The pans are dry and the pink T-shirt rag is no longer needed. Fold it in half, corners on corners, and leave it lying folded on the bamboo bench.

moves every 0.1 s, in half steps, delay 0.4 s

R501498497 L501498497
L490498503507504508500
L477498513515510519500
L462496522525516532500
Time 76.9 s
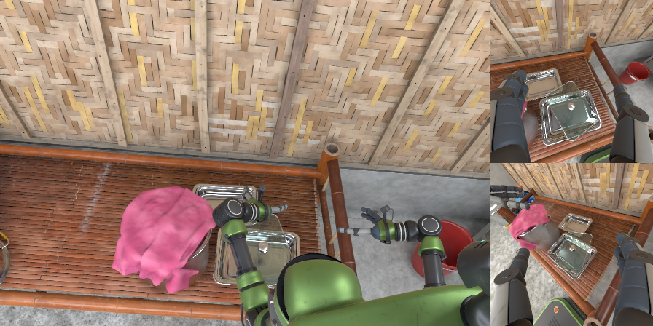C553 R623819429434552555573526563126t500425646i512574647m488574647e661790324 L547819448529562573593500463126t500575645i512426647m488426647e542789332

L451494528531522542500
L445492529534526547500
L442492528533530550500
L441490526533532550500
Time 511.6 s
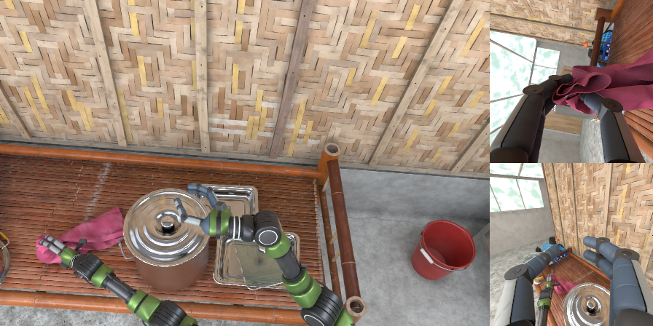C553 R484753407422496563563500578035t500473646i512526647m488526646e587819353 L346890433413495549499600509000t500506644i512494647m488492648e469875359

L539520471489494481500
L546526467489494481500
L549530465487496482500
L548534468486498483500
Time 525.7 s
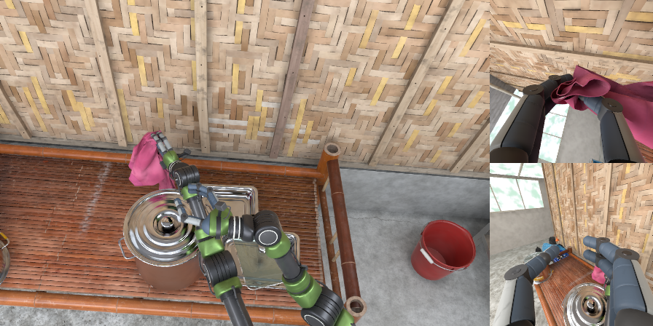C553 R484753407422496563563500578035t500473646i512526647m488526646e587819353 L445829521445477581487597518000t500506644i512494647m488492648e511852397

hold
hold
hold
hold
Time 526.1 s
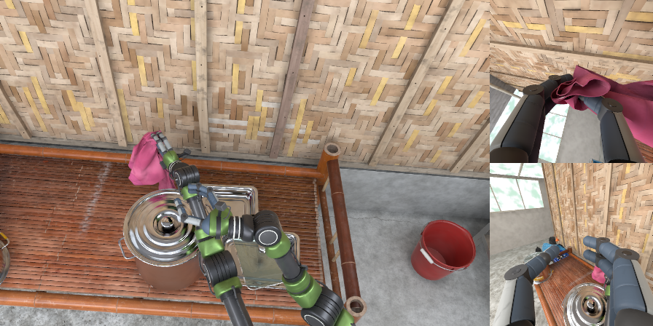C553 R484753407422496563563500578035t500473646i512526647m488526646e587819353 L445829521445477581487597518000t500506644i512494647m488492648e511852397

hold
hold
hold
hold
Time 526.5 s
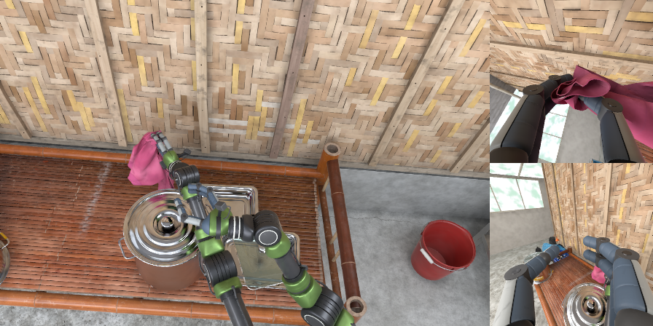C553 R484753407422496563563500578035t500473646i512526647m488526646e587819353 L445829521445477581487597518000t500506644i512494647m488492648e511852397

hold
hold
hold
hold
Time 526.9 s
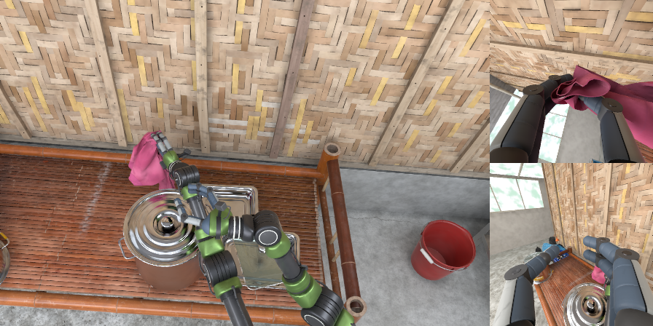C553 R484753407422496563563500578035t500473646i512526647m488526646e587819353 L445829521445477581487597518000t500506644i512494647m488492648e511852397

hold
hold
hold
hold
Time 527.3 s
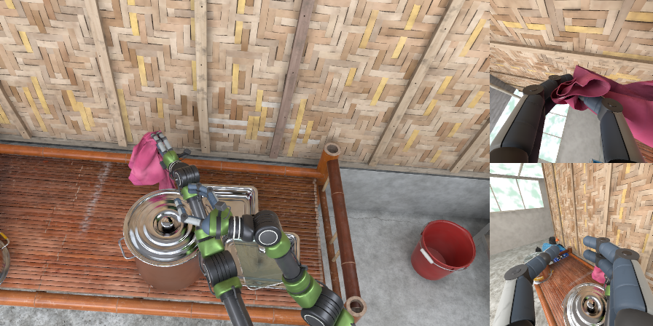C553 R484753407422496563563500578035t500473646i512526647m488526646e587819353 L445829521445477581487597518000t500506644i512494647m488492648e511852397

hold
hold
hold
hold
hold
